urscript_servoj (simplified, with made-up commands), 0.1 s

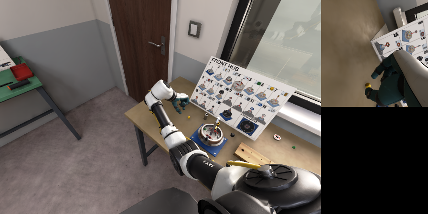R joints 33 5 68 -40 -98 45, 492 -395 57, -39 -19 -90, 45 -89 -1, 11, tips 15 28 124, 15 65 125, 7 43 74, -10 40 66, -21 39 60. Torso joints 400. Base. Head -27 46. Camera 69 -40 653, 61 -31 -73, -45 -89 0
servoj([0.5688, 0.0923, 1.1802, -0.6898, -1.7056, 0.7875])
rq_move(225)
set_thumb([0.015, 0.028, 0.124])
set_index([0.015, 0.065, 0.125])
set_middle([0.007, 0.043, 0.074])
set_ring([-0.010, 0.040, 0.066])
set_little([-0.021, 0.039, 0.060])
set_torso([0.400])
set_base([0.000, 0.000, 0.0000])
set_head([-0.4717, 0.8039])

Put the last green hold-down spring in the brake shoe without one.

servoj([0.6014, 0.1259, 1.0504, -0.6940, -1.7972, 0.9118])
rq_move(224)
set_little([-0.022, 0.039, 0.059])
set_base([0.000, 0.000, 0.0001])
